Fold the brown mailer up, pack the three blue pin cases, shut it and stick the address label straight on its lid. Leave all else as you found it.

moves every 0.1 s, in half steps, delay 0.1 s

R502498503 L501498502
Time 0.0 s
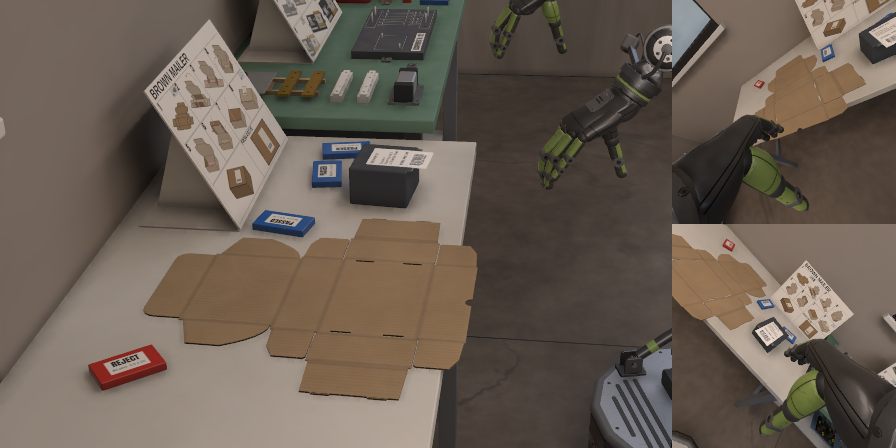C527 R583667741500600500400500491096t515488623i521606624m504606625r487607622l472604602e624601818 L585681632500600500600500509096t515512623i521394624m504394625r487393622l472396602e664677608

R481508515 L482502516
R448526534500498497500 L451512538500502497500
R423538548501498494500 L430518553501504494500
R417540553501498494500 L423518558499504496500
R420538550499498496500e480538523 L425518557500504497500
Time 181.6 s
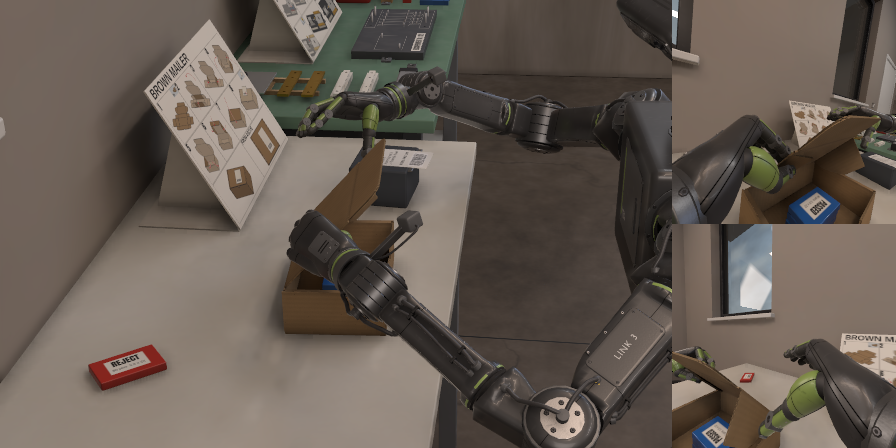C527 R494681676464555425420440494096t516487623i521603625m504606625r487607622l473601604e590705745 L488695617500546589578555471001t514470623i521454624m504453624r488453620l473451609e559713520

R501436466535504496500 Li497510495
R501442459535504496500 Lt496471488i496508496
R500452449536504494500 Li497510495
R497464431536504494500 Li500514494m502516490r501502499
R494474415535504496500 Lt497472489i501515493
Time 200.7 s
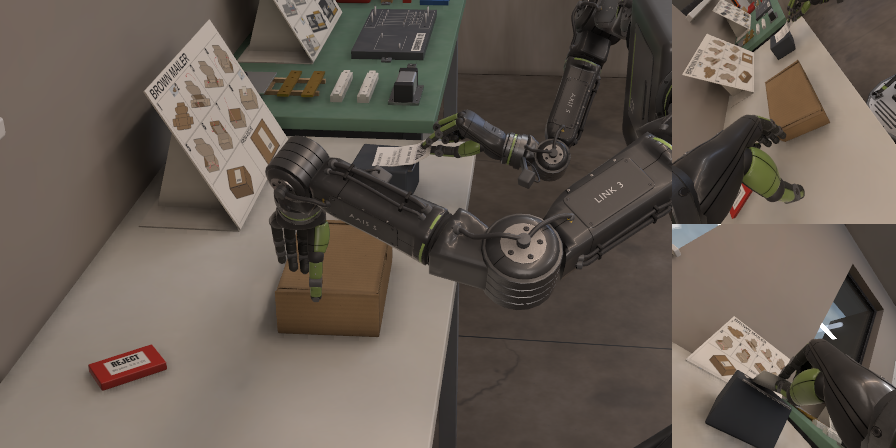C527 R535705725412541524460409511000t515544623i517554626m507544569r490540561l479539555e619656754 L484695584500599490507490401075t515499624i521408626m504408625r488408622l472408608e547660531

R522424493t502509497m500500497r500501497l500500498
R518440494
R509472495i502487495m500500497r500501498l500501498
R502492499
hold
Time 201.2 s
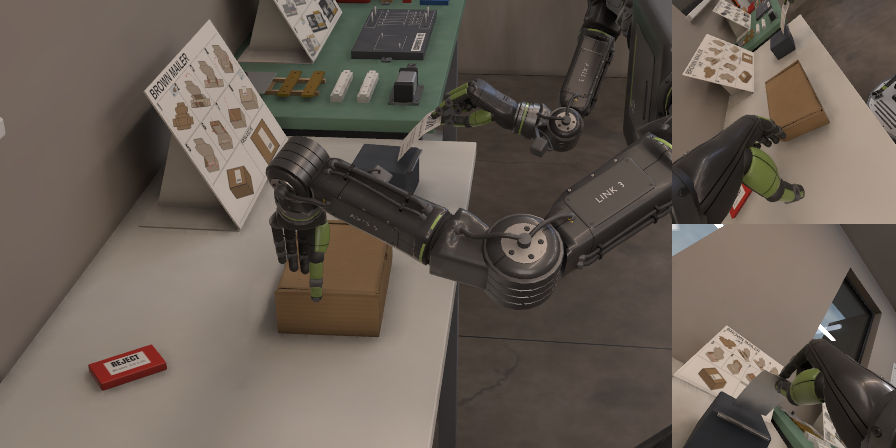C527 R539691723412541524460409511000t515543624i517554625m507544565r491541557l479540552e625644756 L485695584500599490508490401075t515499624i521408626m504408625r488408622l472408608e547660531

Rt502510496m500501498r499501499l500501499
R493496478500500503500
R474492439501498504500
R459490413501496504500r500502499l500501500
R456490405
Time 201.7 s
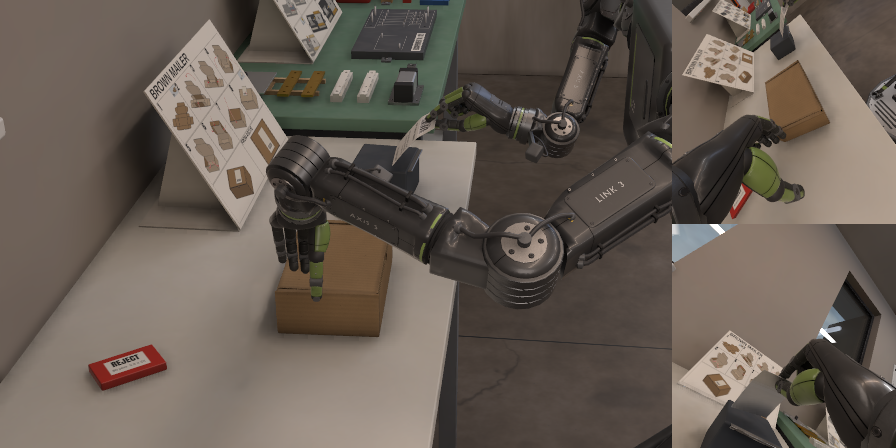C527 R536691718411540523462408511000t515544623i517554625m507545563r490542556l478541551e622649755 L485695584500599490507490401075t515499624i521408626m504408625r488408622l472408608e547660531

R457488404501496504500e438570473
R458488405501494504500e433564466 Le500494497
R458490408501494504500e435562460
R457494407e435564450
R458496408502496503500e435560444 L503498500500500500500
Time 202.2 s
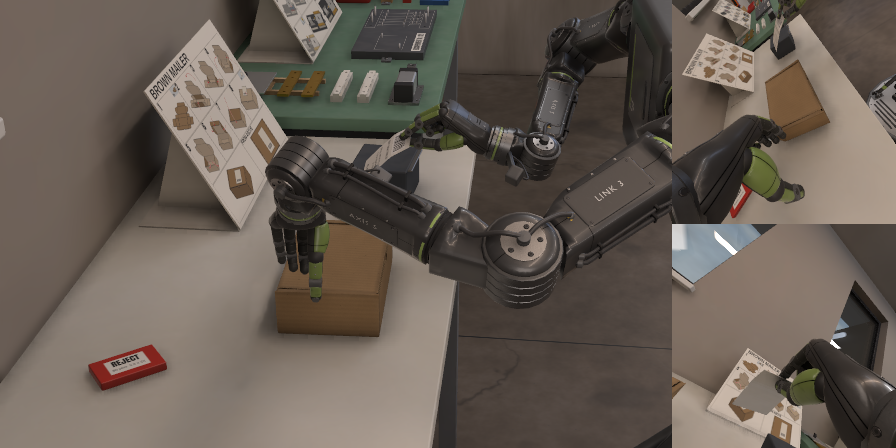C527 R522688689409536520465407508000t515544623i517554625m507545563r490543556l478542551e605668747 L484695584500599490507490401075t515499624i521408626m504408625r488408622l472408608e547659531

R460498407501494504500e436554438
R458500405501494504500e437548433
R457500407501494504500e440542427
R458500408500494503500e443536425
R457500407500494503500e446530423
